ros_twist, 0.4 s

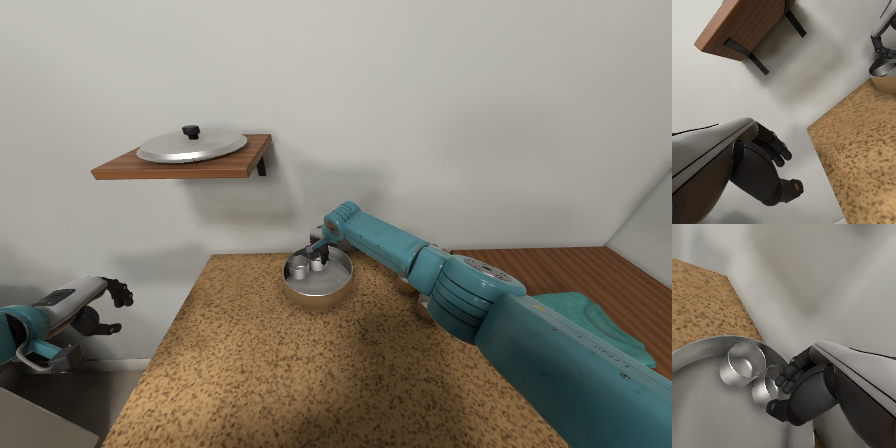R 694 15 840, 2 1 -100, 91 41 2, 21, tips 15 29 125, 21 65 126, 4 64 125. L 459 388 932, 30 4 -95, -95 -12 -30, 31, tips 15 -24 124, 21 -70 126, 4 -70 125. Base. Head -3 35. Camera 178 -4 1324, 81 -4 -58, -5 -100 0

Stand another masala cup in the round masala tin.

right_twist: {linear: {x: -0.042, y: -0.064, z: 0.059}, angular: {x: 0.02, y: -0.01, z: -0.07}}
right_gripper: {position: 0.021}
right_thumb: {thumb_x: 0.000, thumb_y: 0.000, thumb_z: 0.000}
right_index: {index_x: 0.000, index_y: 0.000, index_z: 0.000}
right_middle: {middle_x: 0.000, middle_y: 0.000, middle_z: 0.000}
left_twist: {linear: {x: 0.000, y: 0.000, z: 0.000}, angular: {x: 0.00, y: 0.00, z: 0.00}}
left_gripper: {position: 0.031}
left_thumb: {thumb_x: 0.000, thumb_y: 0.000, thumb_z: 0.000}
left_index: {index_x: 0.000, index_y: 0.000, index_z: 0.000}
left_middle: {middle_x: 0.000, middle_y: 0.000, middle_z: 0.000}
cmd_vel: {linear: {x: 0.000, y: 0.000}, angular: {z: 0.000}}
head: {pan: 0.00, tilt: 0.00}
